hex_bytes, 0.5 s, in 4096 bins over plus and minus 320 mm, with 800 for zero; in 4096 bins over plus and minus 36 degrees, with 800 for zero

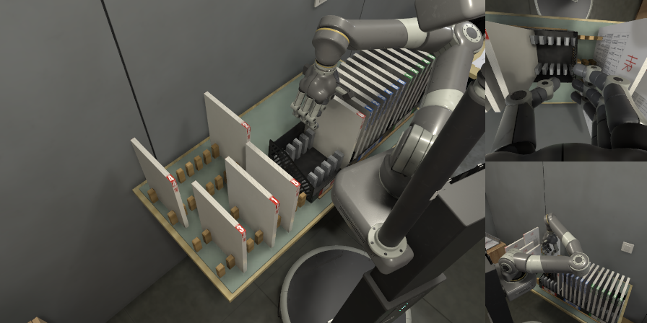R 200 899 807, -5 100 -4, -74 -7 -67, 21, tips 0 -23 176, 30 21 178, 0 21 178, -30 21 178. Base. Camera 1261, -1 82 58, 100 2 0

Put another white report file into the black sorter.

84CB3A85281C7F8805DC4800800800800800800800800800800800800800800800
